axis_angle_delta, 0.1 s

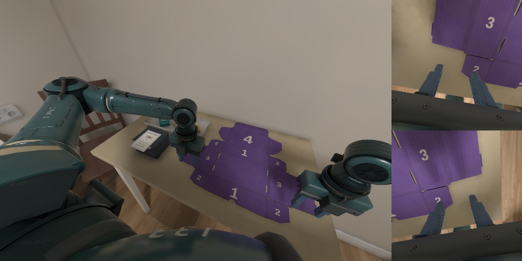R 380 -162 69, 0 0 -100, 5 -100 0, 45. L 359 213 68, -1 -1 -100, 4 -100 1, 50. Base. Camera 104 41 467, 68 37 -64, 48 -88 0

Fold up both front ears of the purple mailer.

right position: -0.1 -0.1 -2.7; rotation: 0.52 -0.85 0.04 0.5; gripper: 1.0
left position: 0.0 0.1 -2.6; rotation: -0.16 -0.98 0.11 0.1; gripper: 1.4
